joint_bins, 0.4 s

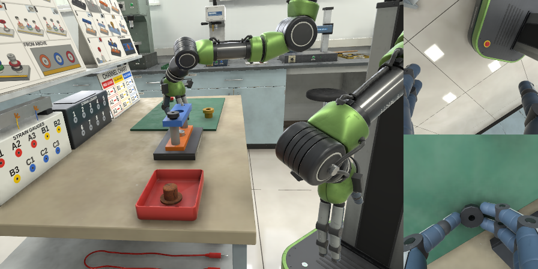R joints 27 5 86 -31 -64 -126, 469 -473 827, 0 1 -100, -28 96 1, 23, tips 0 -21 144, 12 21 146, -12 19 146. L joints -13 28 32 16 -114 25, 418 115 741, -30 7 -95, -94 -19 28, 126, tips 0 75 145, 12 -74 147, -12 -74 147. Torso joints 716. Base. Camera 884 341 1114, -50 -79 -36, -83 55 -5

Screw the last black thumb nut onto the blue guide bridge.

129 128 154 136 104 113 17 128 126 129 128 129 128 128 130 129 128 128 128 128 128 128 255 128 128 128 128 128 128 128 128 128 128 128 128 128
